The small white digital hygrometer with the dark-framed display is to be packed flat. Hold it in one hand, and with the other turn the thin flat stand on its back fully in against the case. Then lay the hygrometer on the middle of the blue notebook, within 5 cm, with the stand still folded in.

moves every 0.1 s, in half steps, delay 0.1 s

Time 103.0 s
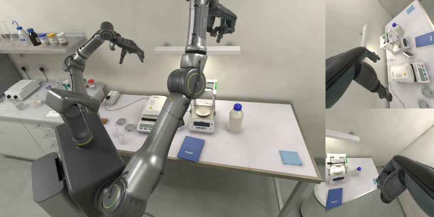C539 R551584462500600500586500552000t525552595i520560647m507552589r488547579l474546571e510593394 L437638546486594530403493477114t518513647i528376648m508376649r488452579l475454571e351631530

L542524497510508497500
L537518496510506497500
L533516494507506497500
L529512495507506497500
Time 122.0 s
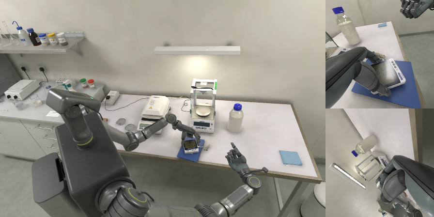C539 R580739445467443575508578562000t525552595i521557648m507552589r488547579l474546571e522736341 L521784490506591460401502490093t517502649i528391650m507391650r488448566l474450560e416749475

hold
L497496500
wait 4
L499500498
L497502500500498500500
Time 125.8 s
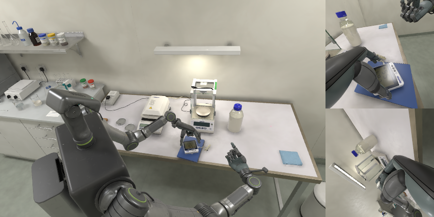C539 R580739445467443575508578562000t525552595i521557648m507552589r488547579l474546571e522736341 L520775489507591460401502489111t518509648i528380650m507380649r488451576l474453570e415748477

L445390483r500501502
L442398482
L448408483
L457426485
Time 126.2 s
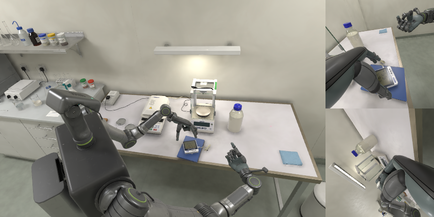C539 R579739445467443575508578562000t525552595i521557648m507552589r488547579l474546571e522736341 L512759487507592461401503488111t518509648i528380650m507380649r488452579l475453571e410747482

L466442489
L477462493
L486478496
hold
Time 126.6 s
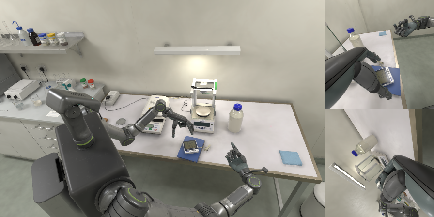C539 R580739445467443575508578562000t525552595i521557648m507552589r488547579l474546571e522736341 L507750486507592460401503488111t518509648i528380650m507380649r488452579l475453571e408746485

hold
hold
hold
hold
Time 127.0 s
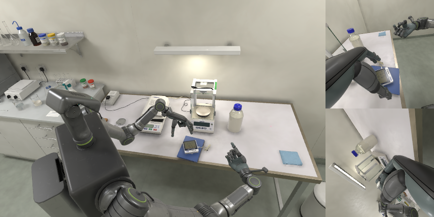C539 R580739445467443575508578562000t525552595i521557648m507552589r488547579l474546571e522736341 L507749486507591460401502489111t518509648i528380650m507380649r488452579l475453571e408745485

hold
hold
hold
hold
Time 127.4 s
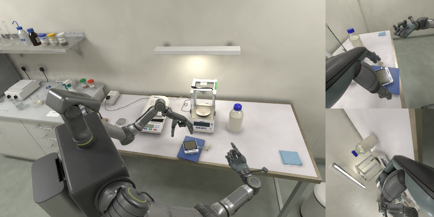C539 R580739445467443575508578562000t525552595i521557648m507552589r488547579l474546571e522736341 L507749486507591460401502489111t518509648i528380650m507380649r488452579l475453571e408745486

hold
hold
hold
hold
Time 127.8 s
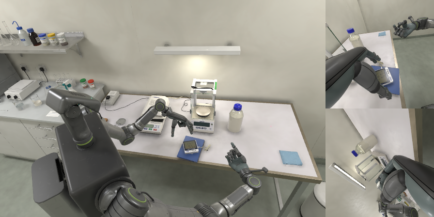C539 R580739445467443575508578562000t525552595i521557648m507552589r488547579l474546571e522736341 L507749486507591460401502489111t518509648i528380650m507380649r488452579l475453571e408745486

done
